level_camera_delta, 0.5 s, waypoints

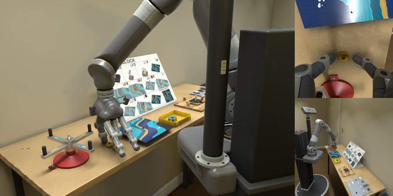R -152 432 851, 0 100 0, 66 0 -75, 42, tips 0 -33 176, 30 125 157, 0 32 178, -30 124 157. Base. Camera 1315, -1 30 95, 100 2 0

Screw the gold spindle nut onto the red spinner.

R501501500500500500491t500504500i500500500m500496500r500500500 B500500500
